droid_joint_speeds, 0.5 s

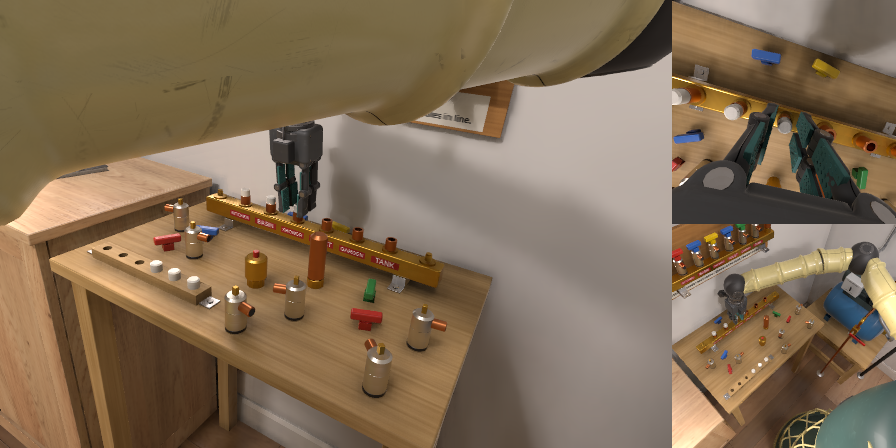R joints 99 12 75 90 93 74 -119, 761 155 855, 12 3 -99, 28 -96 0, 28. Torso joints 560. Camera 283 -379 1131, 68 61 -40, 70 -71 9

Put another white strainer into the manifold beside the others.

[0.08, 0.02, 0.02, 0.19, 0.03, 0.03, 0.16, 0.75, 0.000]
